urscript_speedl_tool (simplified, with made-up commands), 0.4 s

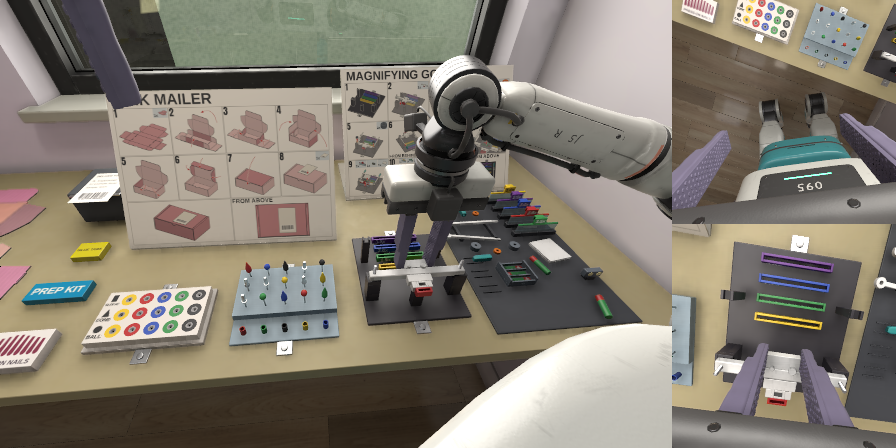R 127 351 329, -1 100 4, 100 1 9, 37. L -151 30 96, 0 100 0, 84 0 55, 128. Base. Head -33 40. Camera 416, 0 64 77, 100 0 0

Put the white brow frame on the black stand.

right: speedl(in_tool([0.004, 0.000, 0.010, 0.00, -0.10, 0.00]), a=5)
right: rq_move(255)
left: speedl(in_tool([0.000, 0.000, 0.000, 0.00, 0.00, 0.00]), a=5)
left: rq_move(0)
set_base([0.000, 0.000, 0.000])
set_head([0.00, 0.00])
